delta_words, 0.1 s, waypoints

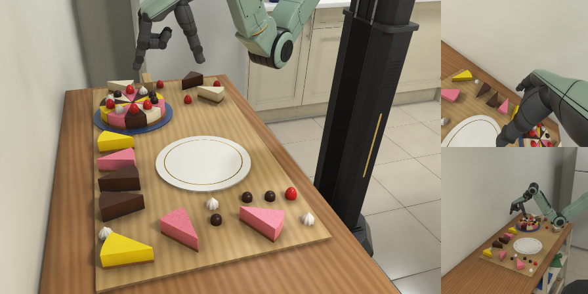R -108 271 751, 0 100 0, -96 0 -29, 81, tips 20 -13 147, 20 121 150, 7 53 95, -14 48 92. Base. Camera 579, 1 55 84, 100 -1 0

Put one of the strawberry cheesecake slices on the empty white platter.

R right 0 open 1t500500500i500504498m501499496r500500492 B501500500
